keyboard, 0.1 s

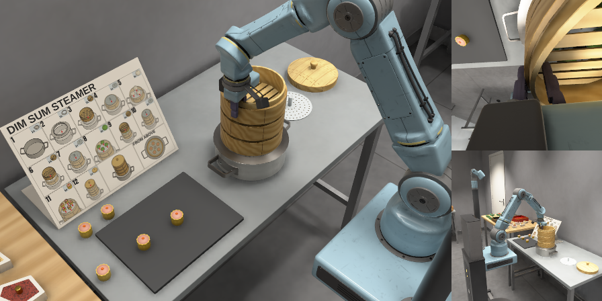R 31 848 997, 0 100 0, 58 0 82, 23. Base. Camera 1085, 0 70 71, 100 -1 0

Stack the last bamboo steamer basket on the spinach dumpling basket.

> r11 w1
